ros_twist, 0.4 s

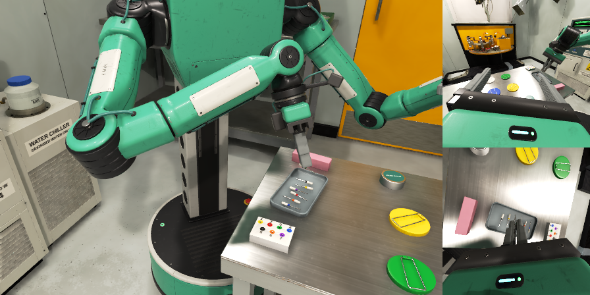R 523 12 927, 41 14 -90, 85 -41 33, 4. L 601 335 1060, 30 -95 -7, -94 -28 -20, 110. Camera 984 -355 1295, -80 31 -51, 37 93 0

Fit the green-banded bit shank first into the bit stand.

right_twist: {linear: {x: 0.065, y: -0.068, z: 0.021}, angular: {x: -0.86, y: 0.08, z: 0.68}}
right_gripper: {position: 0.000}
left_twist: {linear: {x: 0.000, y: 0.000, z: 0.000}, angular: {x: 0.00, y: 0.00, z: 0.00}}
left_gripper: {position: 0.110}
